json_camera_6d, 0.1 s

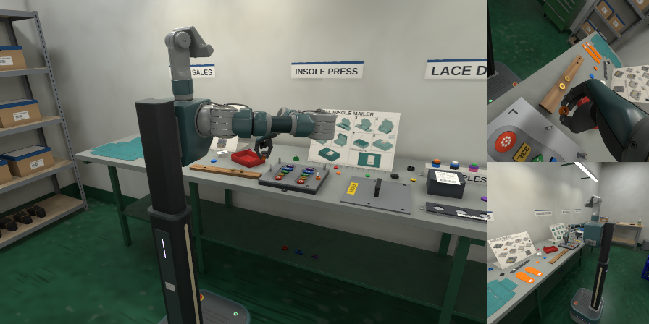R 99 -29 1455, 4 93 36, -95 -7 30, 13, tips 15 32 124, 25 60 126, 7 59 125, -10 42 56, -22 41 51. Base. Camera 603, -4 -93 -35
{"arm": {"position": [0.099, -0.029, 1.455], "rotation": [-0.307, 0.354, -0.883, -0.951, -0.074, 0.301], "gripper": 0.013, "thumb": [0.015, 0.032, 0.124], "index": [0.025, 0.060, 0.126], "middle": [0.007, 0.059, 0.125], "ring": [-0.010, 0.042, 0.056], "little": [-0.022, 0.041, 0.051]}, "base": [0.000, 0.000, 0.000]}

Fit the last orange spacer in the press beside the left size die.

{"arm": {"position": [0.125, -0.015, 1.453], "rotation": [-0.311, 0.352, -0.883, -0.949, -0.074, 0.305], "gripper": 0.000, "thumb": [0.016, 0.047, 0.119], "index": [0.023, 0.051, 0.123], "middle": [0.006, 0.052, 0.122], "ring": [-0.010, 0.042, 0.056], "little": [-0.021, 0.041, 0.051]}, "base": [0.000, 0.000, 0.000]}
